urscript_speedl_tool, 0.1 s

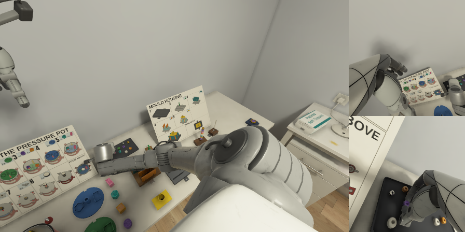R -382 796 526, -2 100 5, -34 -5 94, 3, tips 17 36 122, 19 64 124, 7 47 79, -11 43 71. L -371 199 314, 0 100 0, 78 0 -62, 104, tips 9 10 133, 25 -112 135, 6 -113 135, -11 -113 131. Base. Camera 803, 0 66 75, 100 0 0

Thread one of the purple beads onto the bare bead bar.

speedl(in_tool([0.000, 0.002, -0.044, 0.00, 0.00, 0.00]), a=5) # right
rq_move(255) # right
set_thumb([0.000, 0.000, 0.000]) # right
set_index([0.000, 0.000, 0.000]) # right
set_middle([0.000, 0.000, 0.000]) # right
set_ring([0.000, 0.001, -0.011]) # right
speedl(in_tool([-0.001, -0.004, 0.002, 0.00, 0.00, 0.00]), a=5) # left
rq_move(0) # left
set_thumb([0.000, 0.000, 0.000]) # left
set_index([0.000, 0.000, 0.000]) # left
set_middle([0.000, 0.000, 0.000]) # left
set_ring([0.000, 0.000, 0.000]) # left
set_base([0.000, 0.000, 0.00])
